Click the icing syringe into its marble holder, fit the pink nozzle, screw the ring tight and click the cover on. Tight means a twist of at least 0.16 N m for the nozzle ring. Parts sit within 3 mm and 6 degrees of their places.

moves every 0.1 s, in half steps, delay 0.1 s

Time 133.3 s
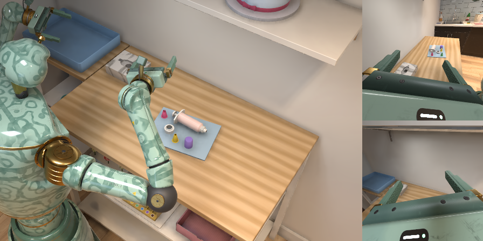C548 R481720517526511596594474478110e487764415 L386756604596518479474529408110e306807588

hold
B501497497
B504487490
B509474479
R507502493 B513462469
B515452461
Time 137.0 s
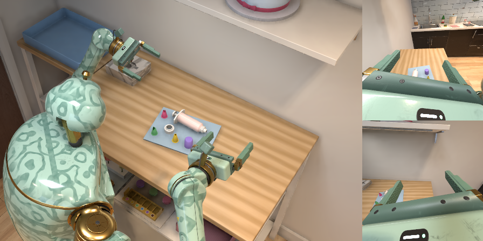C548 R534720434556511582581474448110e507764336 L473756547584518448445529422110e392807559

hold
hold
hold
L510510498492496517464
L521520497482492534500
L531532495474484551500
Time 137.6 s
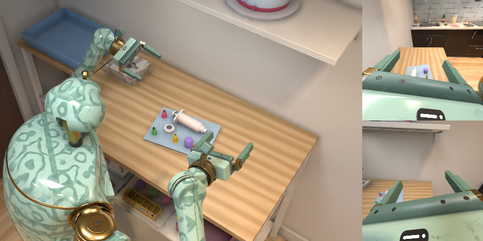C548 R534720434556511582581474448110e507764336 L476759547582527450445513418074e391804561

L537538495468478562500
L541542495467470569500e507430541
L543544494467464569500
L543544494469460568500
L542544497471454568500e524408535
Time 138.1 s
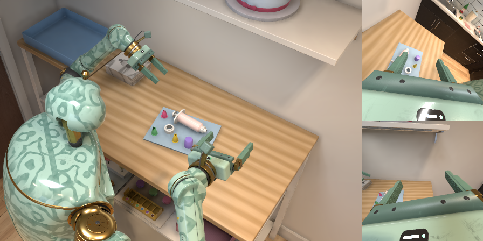C548 R534720434556511582581474448110e507764336 L488771545568561459480462410074e393785571

L539544498474448566500e554436524
L539544498478444564500e586470512
L540542497483440560500
L540542497486438558500
L538540496491436554500
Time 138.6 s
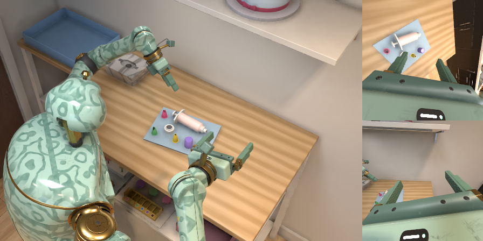C548 R534720434556511582581474448110e507764336 L498782545543587476550456426074e414775574

L537540495495432553500
L537540495499430548500
L540540496503428547500e583460479
L538538496508426542500e577440477
L538536496513426540500e574438470
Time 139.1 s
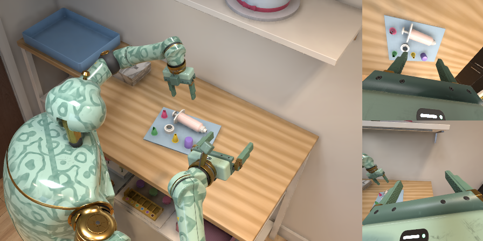C548 R534720434556511582581474448110e507764336 L508791544514599495594485470074e436766569

L536536497519426538500e576440460
L538536496524426535500e582440448
L538534496531426530500e582442438
L538534496534426527500e584450423
L536532497539428524500e588468407
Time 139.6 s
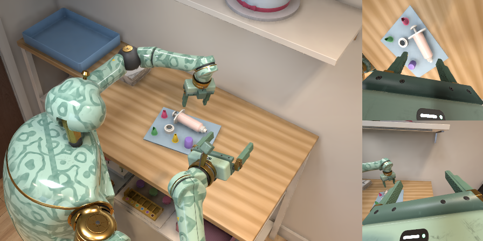C548 R534720434556511582581474448110e507764336 L518801543477596518589514544074e458751554

L535534500544430520500e590490392
L523544503544438516500e574518400
L510556507541448513500e556536410
L495554509528466509500
L491540509517482504500
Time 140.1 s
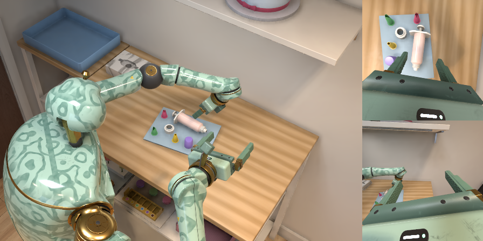C548 R534720434556511582581474448110e507764336 L522813545454583532559501581074e475755530

L492522506507492501500
hold
hold
hold
L498500501
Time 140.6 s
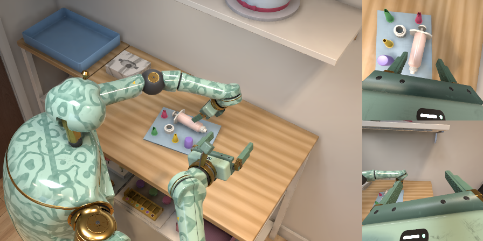C548 R534720434556511582581474448110e507764336 L522815545453582532557500582074e476757530

L496502502
L487514499
L474528501500502500500
L464542503
L460548504500502500500
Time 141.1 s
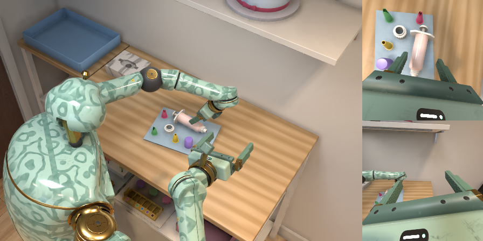C548 R534720434556511582581474448110e507764336 L516822546454582533558500581074e472759536

L464546507
L472540510
L477534512
L483526510
L489514505
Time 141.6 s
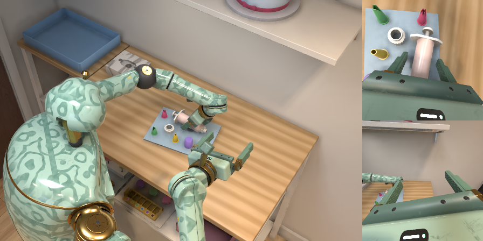C548 R534720434556511582581474448110e507764336 L510831548454582533558500581074e467764544

hold
hold
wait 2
L500498500500500500460
L500498500500500500460
L500500500500500500460
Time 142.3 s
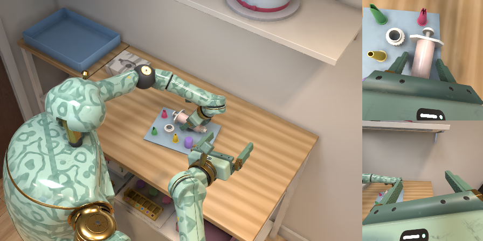C548 R534720434556511582581474448110e507764336 L510831548454582533558500581041e467764544

L500500500500500500490
L498496501
L498474501500502500500
L498448505498506501500
L489430520491526504500
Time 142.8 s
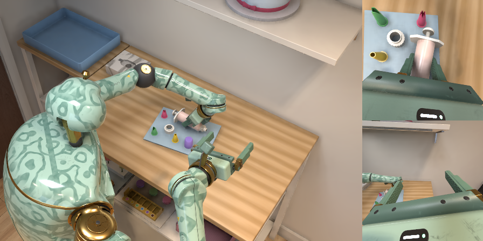C548 R534720434556511582581474448110e507764336 L510824549455583534562501579041e467760545

L478428540482548508500
L470444555477568512500
L463462564479578516500
L464472566480582520500
L464474566483582521500
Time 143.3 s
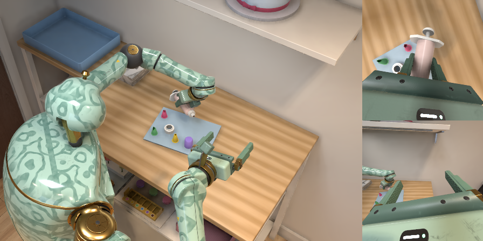C548 R534720434556511582581474448110e507764336 L501813565469585543594523523041e453747558

L464474566484584522500
L464474566486584524500
L464474568492584526500
L464474566494584527500
L463474564496584530500
